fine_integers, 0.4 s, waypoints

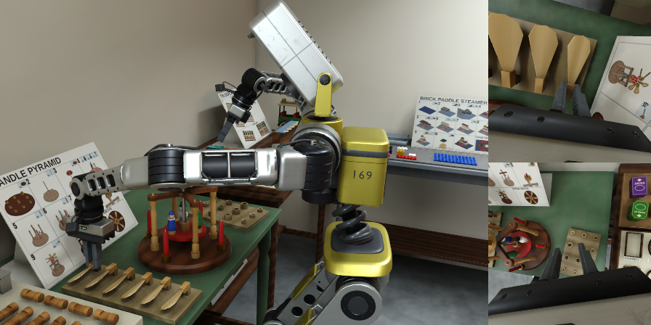R 366 -240 284, 47 7 -88, 15 -99 0, 33. L 585 216 44, 0 0 -100, 98 -18 0, 13. Base. Camera -2 1178 642, 19 -94 -29, -98 -21 2
36557,-23991,28427,-30011,-2254,-7615,3270,58484,21619,4358,24167,20045,29,1299,0,0,0

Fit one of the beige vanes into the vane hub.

36559,-23992,28424,-30011,-2253,-7613,3270,58287,21448,7816,24144,20571,466,0,-8,0,0
